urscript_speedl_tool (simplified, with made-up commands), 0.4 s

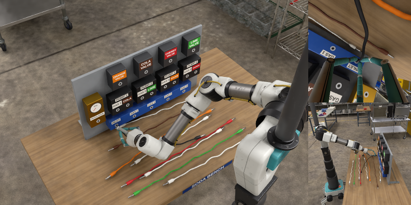R -178 1423 1154, -49 52 70, -82 1 -58, 9, tips 0 -14 198, 6 6 197, -8 6 198. Base. Camera 1492, -1 73 69, 100 1 0

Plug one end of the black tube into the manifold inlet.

speedl(in_tool([0.004, 0.001, -0.006, 0.03, -0.24, 0.00]), a=5)
rq_move(255)
set_thumb([0.000, 0.000, 0.000])
set_index([0.000, 0.000, 0.000])
set_middle([0.003, -0.003, -0.002])
set_base([0.000, 0.000, 0.000])
